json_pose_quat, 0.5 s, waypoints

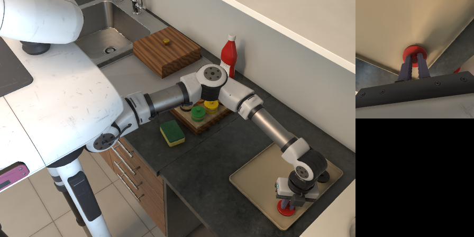R 618 -441 27, 0 0 -100, 70 -72 0, 14. Base. Camera 52 -574 951, 43 51 -75, 77 -63 1
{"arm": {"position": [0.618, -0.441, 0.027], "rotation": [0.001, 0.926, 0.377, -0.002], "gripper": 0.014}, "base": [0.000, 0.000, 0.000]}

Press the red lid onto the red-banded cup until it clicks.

{"arm": {"position": [0.628, -0.398, 0.057], "rotation": [0.002, 0.925, 0.380, -0.003], "gripper": 0.000}}
